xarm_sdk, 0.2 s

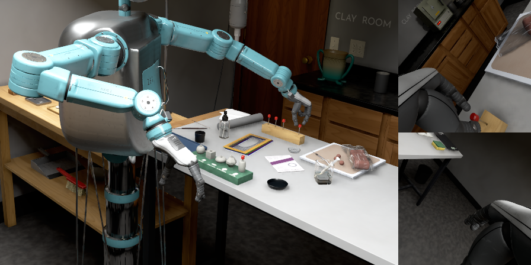R 323 -504 222, 0 1 -100, 91 -42 0, 96, tips 15 -12 123, 21 106 124, 4 106 125. L 612 477 92, 0 0 -100, -83 -56 0, 11, tips 15 -28 124, 15 -65 126, 7 -44 74. Base. Camera 571 -1697 829, -16 92 -35, 98 19 4
right.set_servo_cartesian([323.3, -503.8, 221.9, -179.9, -0.3, 65.2])
right.set_gripper_position(850)
right.move_thumb(15.0, -12.0, 123.1)
right.move_index(21.2, 105.6, 124.2)
right.move_middle(4.0, 106.3, 125.3)
left.set_servo_cartesian([611.6, 477.5, 92.0, 179.9, 0.1, -56.1])
left.set_gripper_position(98)
left.move_thumb(15.2, -28.3, 124.4)
left.move_index(15.0, -64.9, 125.7)
left.move_middle(6.6, -43.8, 73.8)
base.move(0.0, 0.0, 0.0)

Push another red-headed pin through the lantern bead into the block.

left.set_servo_cartesian([611.6, 477.5, 84.0, 179.9, 0.1, -56.1])
left.set_gripper_position(97)
left.move_thumb(15.3, -28.0, 124.4)
left.move_index(14.8, -65.1, 125.7)
left.move_middle(6.5, -43.7, 73.8)
base.move(0.0, -0.1, 0.0)
